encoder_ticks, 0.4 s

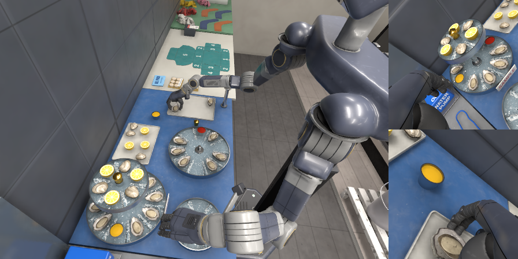R joints 59 39 -63 50 46 -37 -16, 561 -421 27, 0 1 -100, 100 -6 0, 43, tips 15 17 124, 24 76 125, 7 76 125, -10 40 64, -21 39 57. L joints 66 31 -22 110 48 -110 -36, 394 389 304, 0 0 -100, -94 34 0, 96, tips 15 12 123, 21 -106 124, 4 -106 125, -13 -107 122, -28 -104 102. Torso joints 725. Base. Camera 393 577 910, 2 -68 -73, -99 -10 6
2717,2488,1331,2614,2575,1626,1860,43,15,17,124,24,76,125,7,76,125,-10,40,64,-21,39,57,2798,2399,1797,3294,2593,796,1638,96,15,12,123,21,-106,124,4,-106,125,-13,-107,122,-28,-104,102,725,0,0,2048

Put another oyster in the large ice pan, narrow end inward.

2737,2495,1313,2650,2565,1603,1886,28,16,27,123,23,71,125,6,70,124,-10,40,60,-21,40,55,2798,2399,1797,3295,2594,795,1639,96,15,12,123,21,-106,124,4,-106,125,-13,-107,122,-28,-104,102,725,0,0,2048
